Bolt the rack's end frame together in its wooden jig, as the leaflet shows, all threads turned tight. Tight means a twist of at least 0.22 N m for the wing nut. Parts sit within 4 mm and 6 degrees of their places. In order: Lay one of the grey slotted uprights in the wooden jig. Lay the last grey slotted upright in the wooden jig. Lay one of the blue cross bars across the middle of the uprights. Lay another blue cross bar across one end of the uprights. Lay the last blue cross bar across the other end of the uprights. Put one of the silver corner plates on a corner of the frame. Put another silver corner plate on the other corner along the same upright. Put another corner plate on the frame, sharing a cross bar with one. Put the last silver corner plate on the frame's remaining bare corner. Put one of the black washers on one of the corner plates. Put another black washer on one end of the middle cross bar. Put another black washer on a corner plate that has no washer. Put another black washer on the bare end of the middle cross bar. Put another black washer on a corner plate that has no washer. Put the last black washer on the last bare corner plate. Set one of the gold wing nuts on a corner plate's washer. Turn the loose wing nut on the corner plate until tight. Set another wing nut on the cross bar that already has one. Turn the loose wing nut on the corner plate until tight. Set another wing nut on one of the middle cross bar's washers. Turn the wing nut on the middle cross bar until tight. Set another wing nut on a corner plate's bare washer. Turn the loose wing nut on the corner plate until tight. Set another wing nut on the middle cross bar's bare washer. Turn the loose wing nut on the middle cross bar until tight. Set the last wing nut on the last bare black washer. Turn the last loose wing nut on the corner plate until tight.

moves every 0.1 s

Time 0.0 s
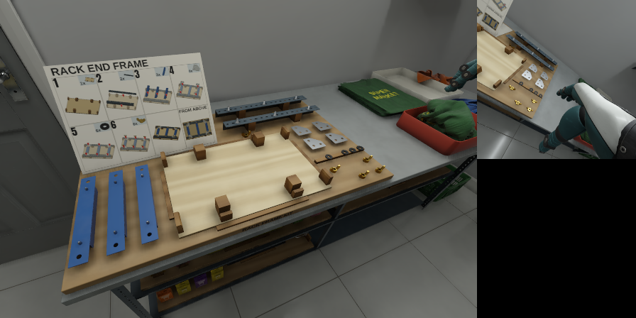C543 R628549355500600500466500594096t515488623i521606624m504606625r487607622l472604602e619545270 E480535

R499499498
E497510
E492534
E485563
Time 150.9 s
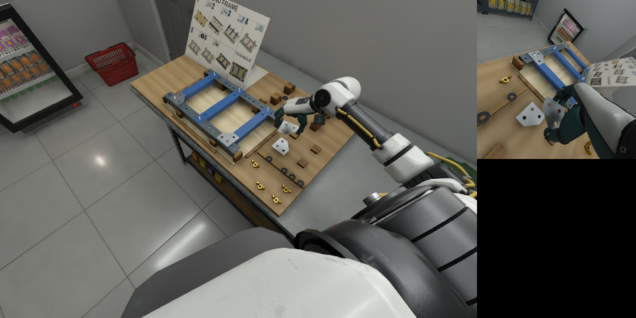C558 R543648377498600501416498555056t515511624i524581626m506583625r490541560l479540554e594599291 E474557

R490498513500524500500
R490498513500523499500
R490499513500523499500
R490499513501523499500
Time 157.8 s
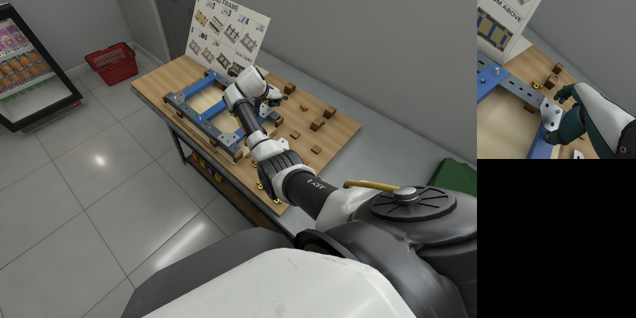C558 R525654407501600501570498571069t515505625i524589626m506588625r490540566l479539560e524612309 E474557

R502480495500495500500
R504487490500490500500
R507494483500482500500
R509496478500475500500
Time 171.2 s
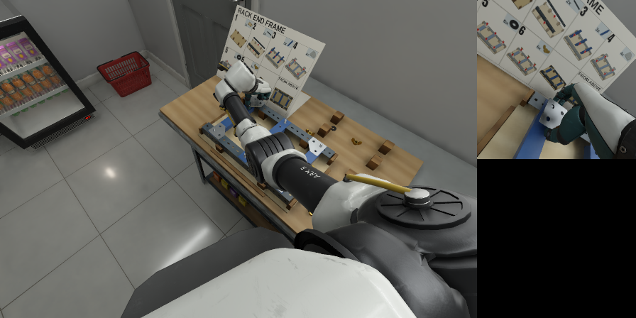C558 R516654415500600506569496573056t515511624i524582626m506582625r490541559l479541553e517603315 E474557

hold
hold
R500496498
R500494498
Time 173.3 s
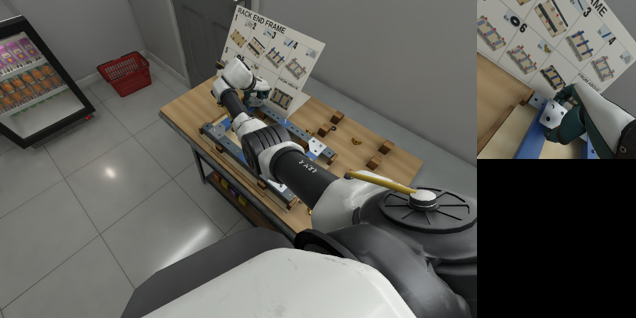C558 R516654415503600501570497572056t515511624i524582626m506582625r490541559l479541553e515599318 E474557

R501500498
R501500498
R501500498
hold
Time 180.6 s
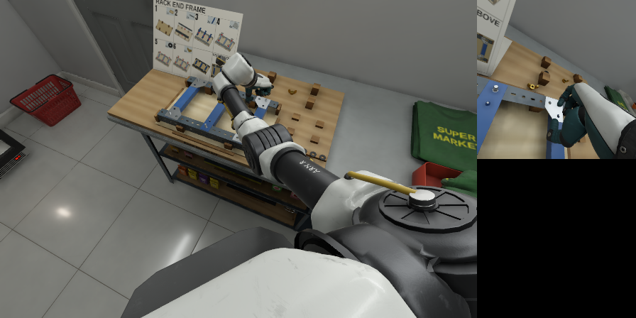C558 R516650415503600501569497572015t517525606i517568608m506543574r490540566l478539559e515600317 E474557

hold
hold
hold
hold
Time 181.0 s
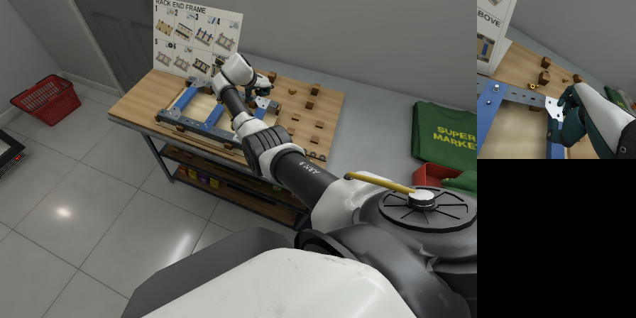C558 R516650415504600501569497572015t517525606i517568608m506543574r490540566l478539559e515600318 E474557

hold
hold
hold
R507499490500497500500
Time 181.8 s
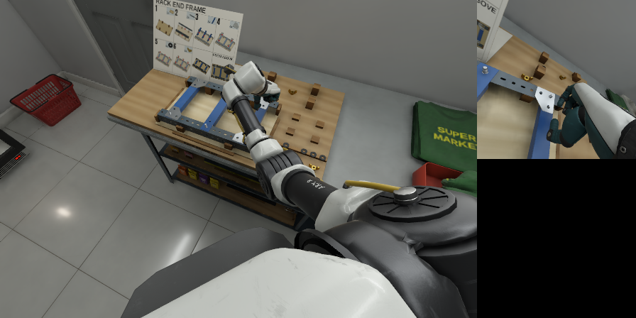C558 R525651406503600501561497579015t517525606i517568608m506543574r490540566l478539559e526614307 E474557

R535498459500486501500
R539498454499484501500
R544498450499483501500
R546498448499482501500
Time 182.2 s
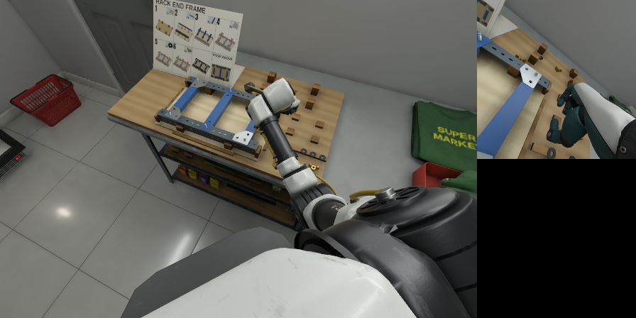C558 R540651389502600502544498590016t517525606i517568608m506543574r490540566l478539559e549624291 E474557

R544505449499482501500
R540514452499484501500
R535522458499486501500
R527525467499489501500
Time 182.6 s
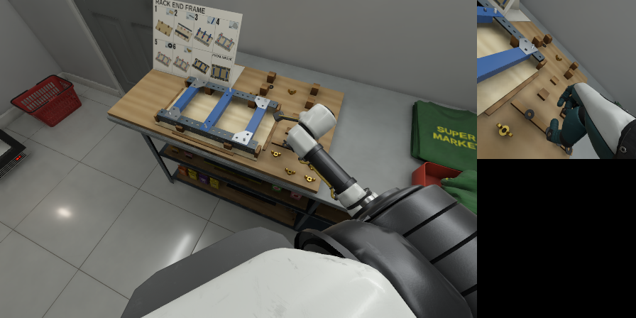C558 R554655372501600501525499597016t517525606i517568608m506543574r490540566l478539559e584616273 E474557

R517521478499492501500
R508512490
hold
hold
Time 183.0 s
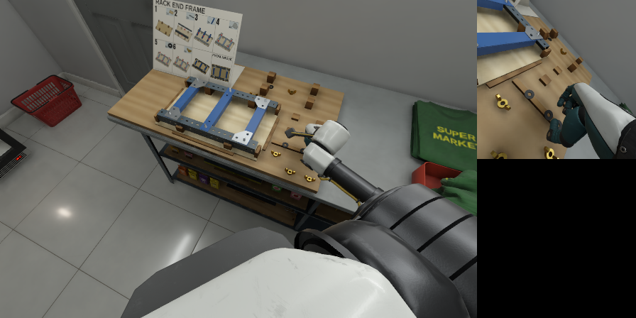C558 R560662365500600501516499599016t517525606i517568608m506543574r490540566l478539559e594609268 E474557

hold
R499499500
hold
hold
R498500501
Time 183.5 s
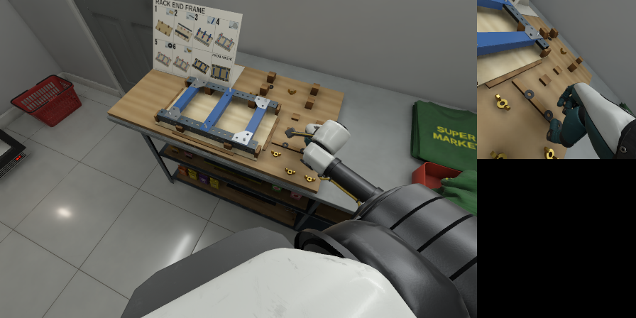C558 R560662365500600500516500599016t517525606i517568608m506543574r490540566l478539559e594609268 E474557

hold
hold
hold
R500509501
R500518502
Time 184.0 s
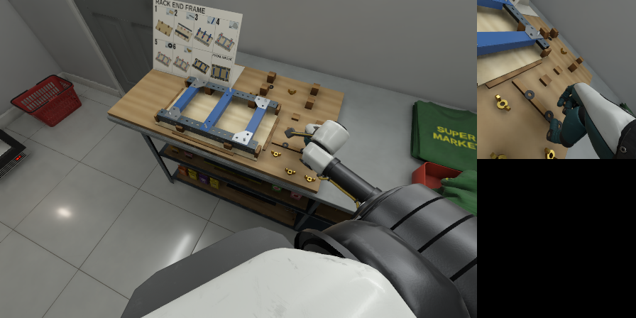C558 R560663365500600500516500599016t517525606i517568608m506543574r490540566l478539559e592611268 E474557

R500521502
R499515501
R499509500
hold
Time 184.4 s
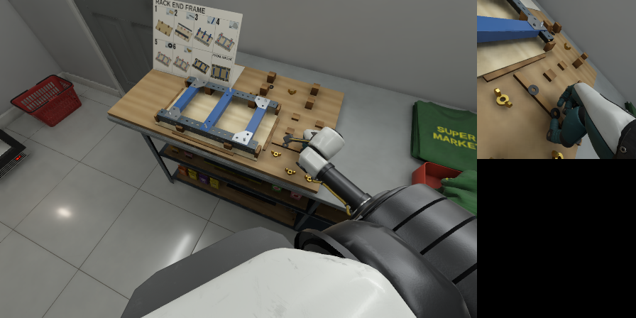C558 R561670366500600500516500599016t517525606i517568608m506543574r490540566l478539559e587615266 E474557

hold
hold
Rt501505500i501495500
hold
Ri500495500
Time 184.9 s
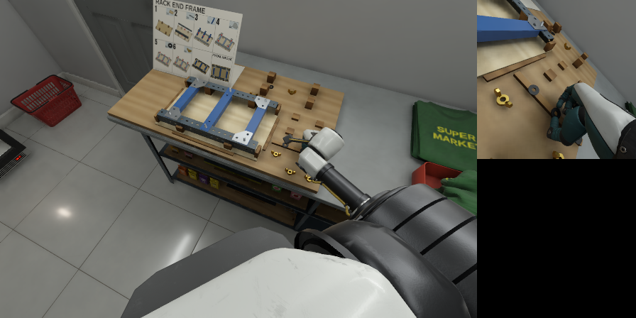C558 R560671366500600500516500599009t518529606i518564608m506543574r490540566l478539559e587615267 E474557

Rt500502500i500495500
Ri500495500
Rt500499499i501498499m500500499r500500499
Rt500502498i501497497m500500497r500500497l501500498
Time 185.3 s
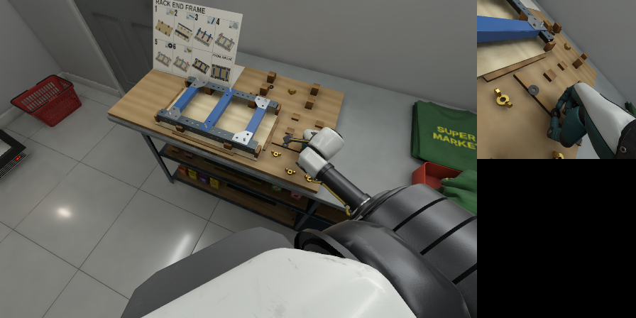C558 R561670366500600500516500599009t518529607i518562608m506543574r490540566l478539559e587615267 E474557

Rm500500497
Rt500504499i500495499m500500497r500500497l501501497
Rm500500497r500500497
Rm500500497r500500497l500500498
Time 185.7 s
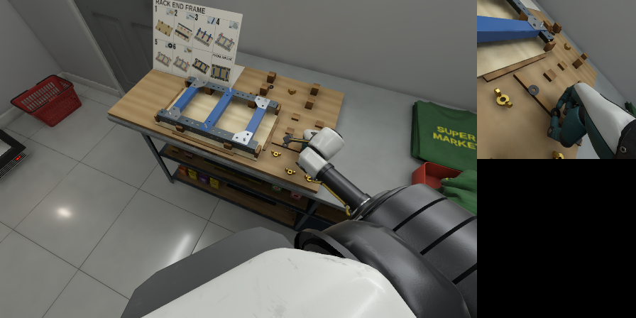C558 R561670366500600500516500599008t518530607i518563608m506543570r490540562l479540556e587615267 E474557

Ri501495497m500500497r500500497l500500498
hold
R499499500m500500497r500501498l500501498
R499495500
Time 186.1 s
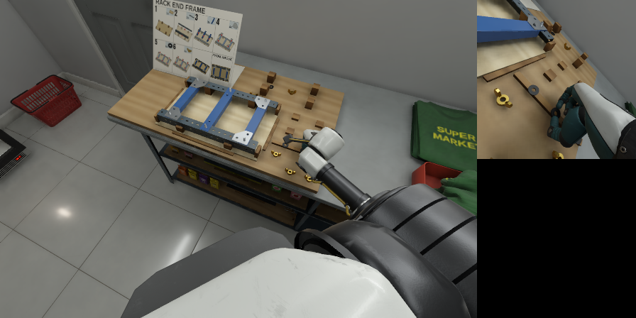C558 R561670366500600500516500599008t518530607i518563608m506543566r490540559l479540553e587615267 E474557

R499491500
R499488500i501495498m500501499r500501499l500501499
R497486500
R494480500500498500500
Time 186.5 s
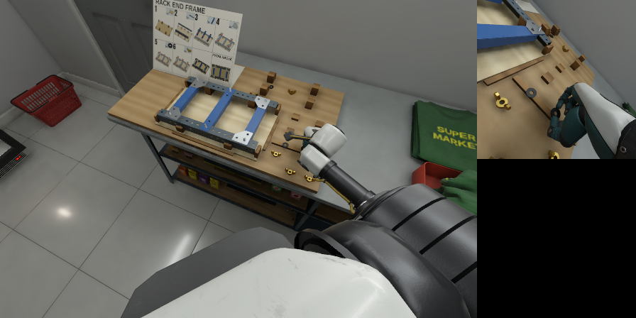C558 R560666366500600500516500599009t518530607i518562608m506544564r490541558l478542552e589613267 E474557

R487473501500495500500r499501499
R470465502500488500500
R452461504500481500500
R438470505499476500500
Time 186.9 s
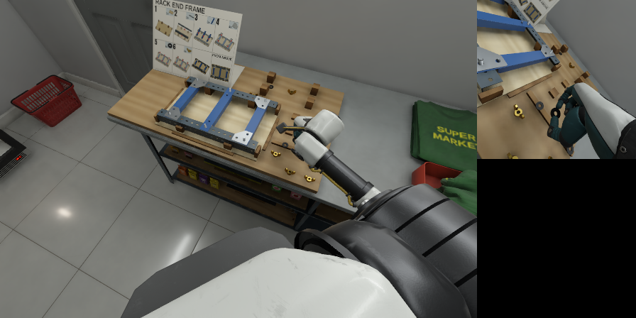C558 R547653367500600501498499600009t518530607i518562608m506544564r490542558l478542552e589613271 E474557

R432484506499473500500
R430495506500472500500
R431498506500472500500
R433499506500473500500
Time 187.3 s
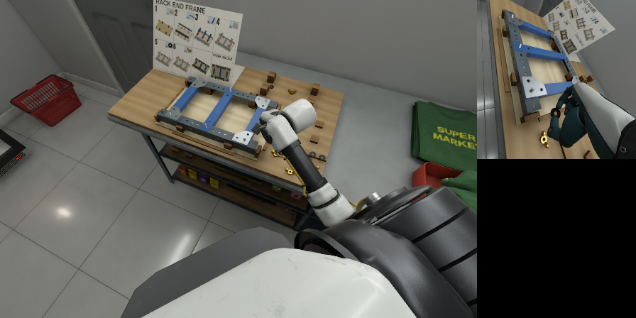C558 R521651369500600500461500592009t518530607i518562608m506544564r490542558l478542552e563626276 E474557

R439500505500475500500
R456506503500482500500
R474511501500490500500
R489509500501496500500
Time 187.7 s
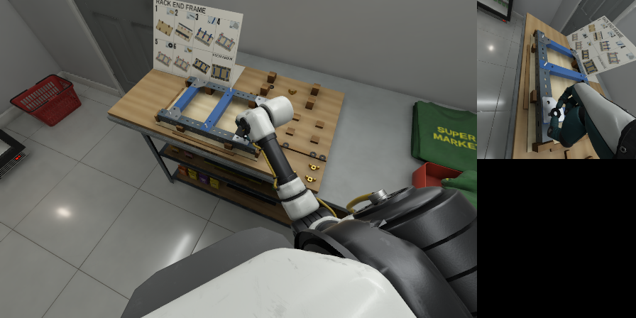C558 R506654370500600499442501582009t518530607i518562608m506544564r490542558l478542552e545629280 E474557

hold
R500499499
hold
hold
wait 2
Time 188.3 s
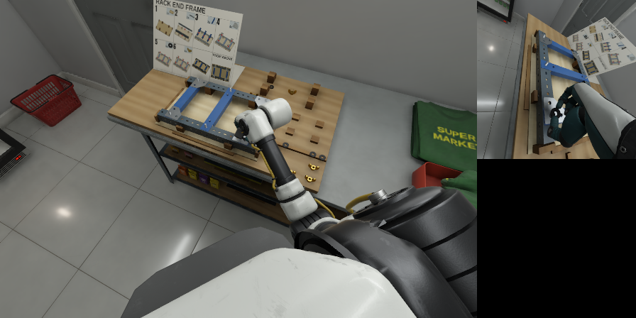C558 R505655370500600500442500581009t518530607i518562608m506544564r490542558l478542552e544629279 E474557

R499498499
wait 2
R500500499
R500502499
hold
R499501499
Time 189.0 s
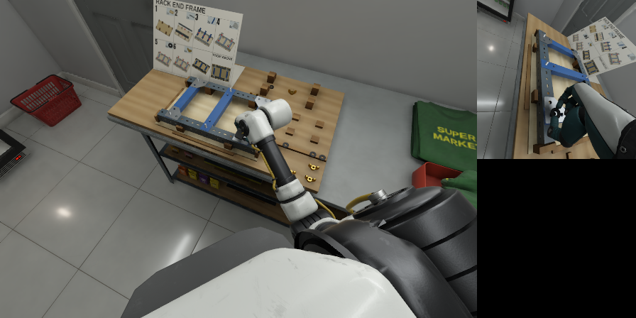C558 R505655370500600500442500581009t518530607i518562608m506544564r490542558l478542552e544629279 E474557

R499501500
R499501500
R500501500
hold
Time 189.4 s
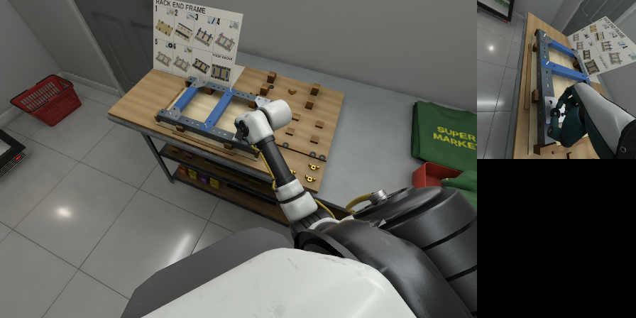C558 R505656371500600500442500581009t518530607i518562608m506544564r490542558l478542552e544629279 E474557

R499500499
R499499499
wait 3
R499499499499499500500
R499501499
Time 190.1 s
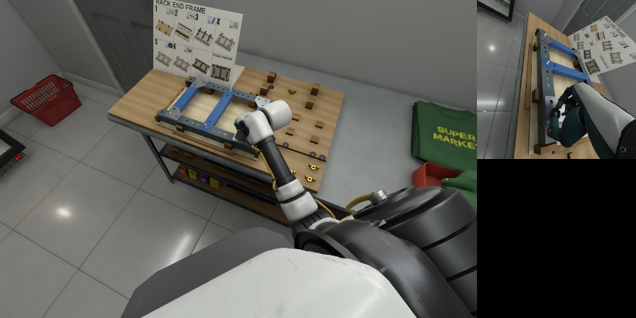C558 R505657371500600500441500581009t518530607i518562608m506544564r490542558l478542552e544629279 E474557

R499503499500500500500
R499504499
R499503499
hold
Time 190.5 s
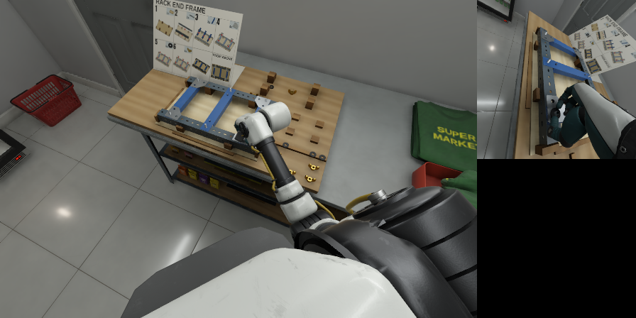C558 R505658371500600500442500581009t518530607i518562608m506544564r490542558l478542552e544629279 E474557

hold
hold
Rt499502499i500497499
Rt500499500i500499500
Rt500498500i500502500
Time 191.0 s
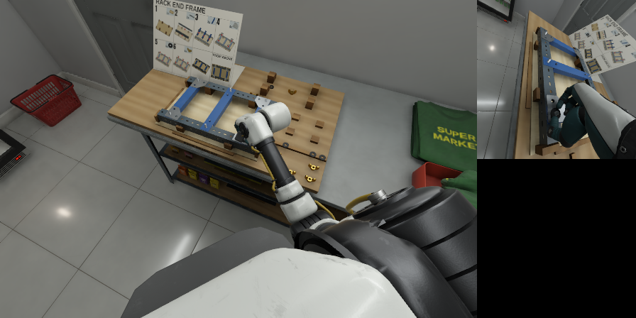C558 R505659371500600500442500581009t518529607i518562608m506544564r490542558l478542552e544629279 E474557

Rt500495500i500505500
Ri500506500m500500502r500499502l500499501
Ri499504500m500499505r500498503
Rm500499507r501497504l501498503
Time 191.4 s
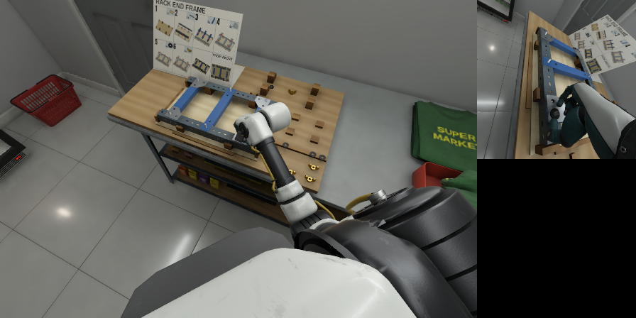C558 R505659371500600500442500581016t518525607i518568608m506544567r490541559l478541553e544629279 E474557

Rt500501499m500500506r501498503l500499503
Rm500500504r500500502
Rr500500502l500500502
Rm500500502r500500502
Rr500500502l501500502
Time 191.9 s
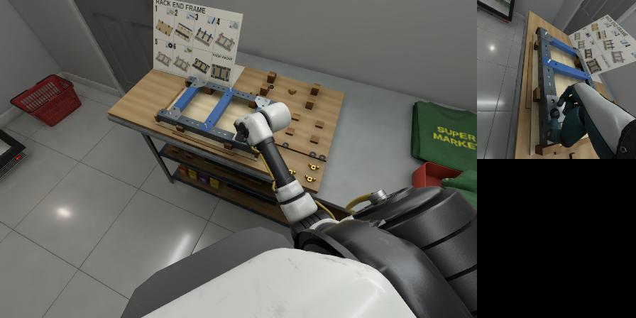C558 R505659371500600500442500581015t518525606i517568608m506543573r490539563l478540556e544629279 E474557

hold
R500497499r500501501l500500502
R500488499r500501501
R502479499r500501501
R512477500500502500500
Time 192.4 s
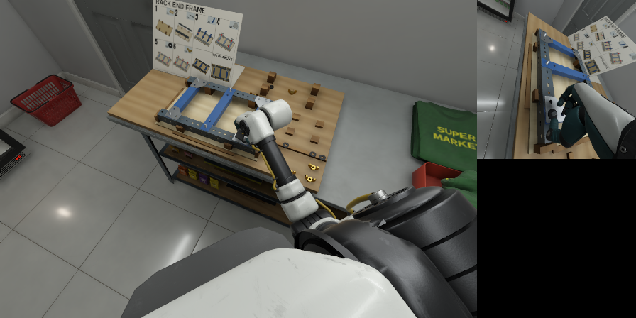C558 R506655371500600500442500581015t518526606i517568608m506543574r490540565l478540559e544629279 E474557

R527483501500505500500l501499501
R547491502500509500500
R561498502500512500500
R568510502500513500500
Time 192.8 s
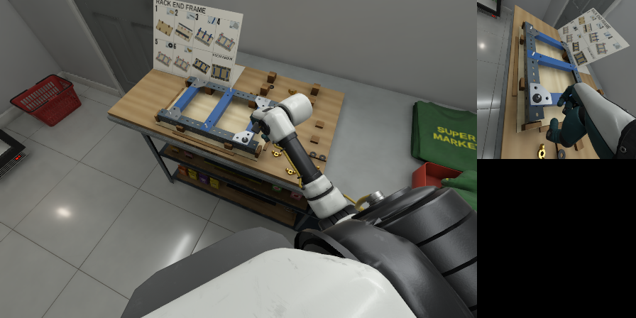C558 R522651371500600500451500587015t518526606i517568608m506543574r490540566l479539560e565624280 E474557

R565521502500512500500
R551527502500510500500
R535525501500507500500
R517515500
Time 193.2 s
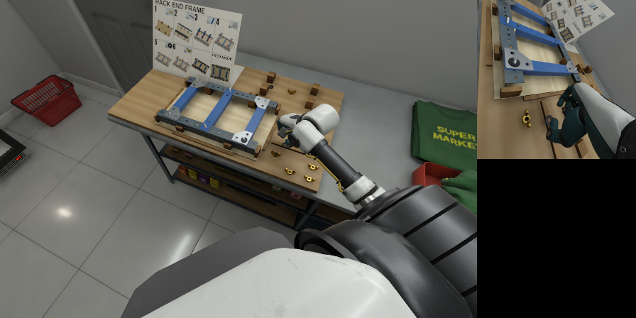C558 R541659372499600500462500593015t518526606i517568608m506543574r490540566l479539560e584615277 E474557

R506505500
hold
hold
hold
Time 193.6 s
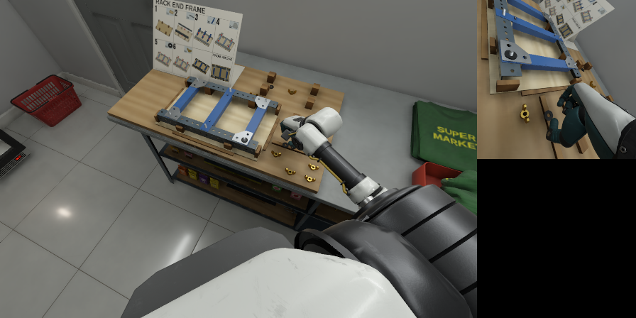C558 R545662373500600500464500593015t518526606i517568608m506543574r490540566l479539560e585614276 E474557

R498509500
R498519501
R498522500500501499500
R498516500
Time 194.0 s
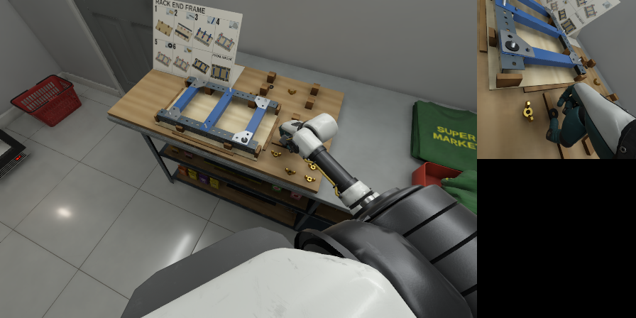C558 R544669373500600500464500593015t518526606i517568608m506543574r490540566l479539560e581617275 E474557

R498508500
R499503500
hold
hold
hold
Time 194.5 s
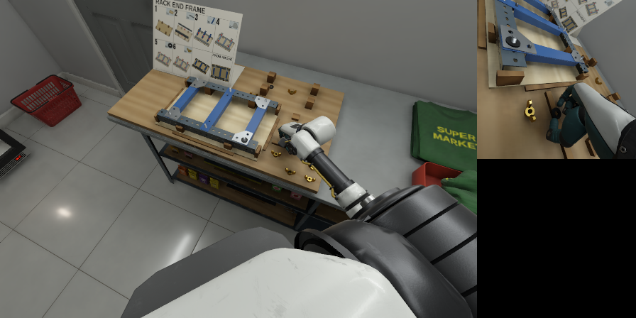C558 R544671373500600500465500594015t518526606i517568608m506543574r490540566l479539560e579619275 E474557

Rt500505500i501494499
hold
Ri501495500
Ri500499500
Rt499498500i500498499m500500499l500500499
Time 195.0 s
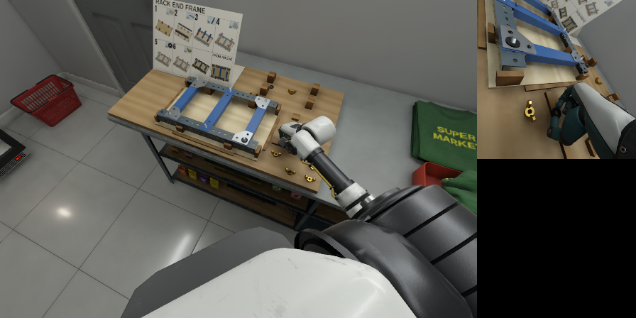C558 R544671373500600500465500594009t518530606i518565608m506543574r490540566l479539560e579619275 E474557

Rt500501499i501496498m500500497r500500497l500500498
Rt500500499i501497498l500500497
Ri500498499m500500497r500500497
Ri500497499m500500497r500500497l501501498
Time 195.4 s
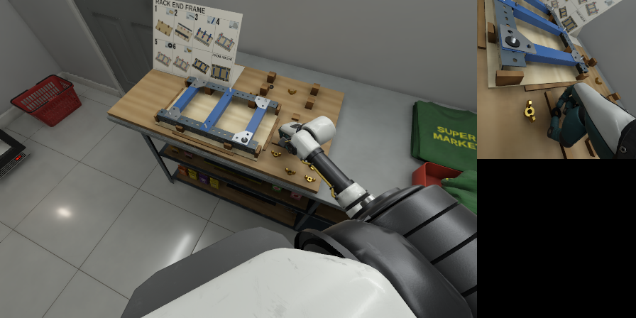C558 R544671373500600500465500594010t517529606i518564608m506543571r490540563l479539557e579619274 E474557

Rt500502500i500496499m500500497l501501498
Rm500500497r500501498l500501498
R499498499t500503499i501494498r500501498l500501498
R499495499t500505498i501492497m500500497r499501498l500500498
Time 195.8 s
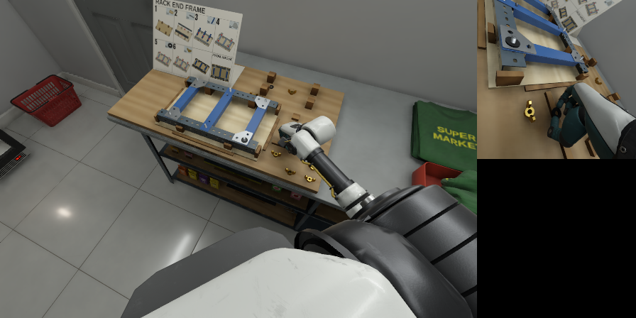C558 R544671373500600500465500594009t517530606i518564608m506543567r490541560l479540555e579619275 E474557

R499491499r499501497l500501498
R499488499t501506498i502491496m500500497l500501498
R499486500t500505498i501494497m500501498r500501498l500501498
R497481501500499500500t500503498i501496498
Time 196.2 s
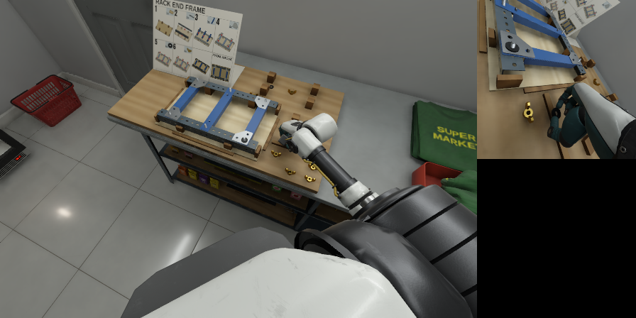C558 R544668373500600500465500594009t518529607i518563608m506544564r490542557l478541552e581618275 E474557

R491474502500497500500m500501501l501500500
R475465505500493500500r500500501
R459461507500488500500l500499501
R444468510500484500500
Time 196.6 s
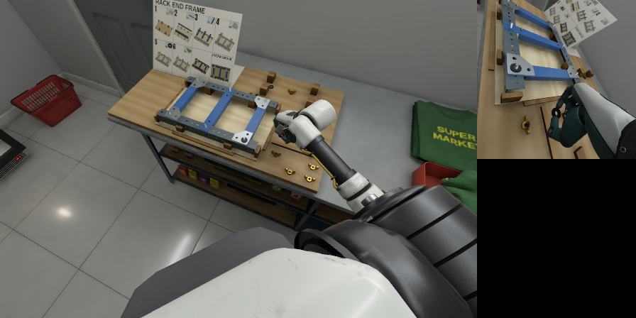C558 R536655375500600500457500590010t517530606i518564608m506545565r490542558l479541552e578618280 E474557

R437481511500482500500
R433492512500481500500
R433496512500480500500
R435498511500480500500
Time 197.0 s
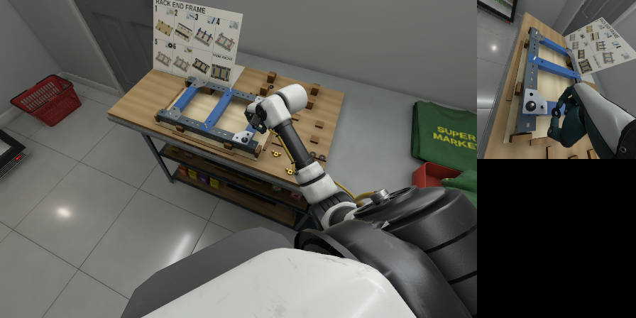C558 R512651379500600500436500576010t517530606i518564608m506545565r490542558l478540553e552624289 E474557

R435499511500481500500
R436499511500481500500i500495498
R435498511500481500500t500504498i501494497l501501500
R438498510501482500500t500505498i501493497m500500499r500500499l501501499
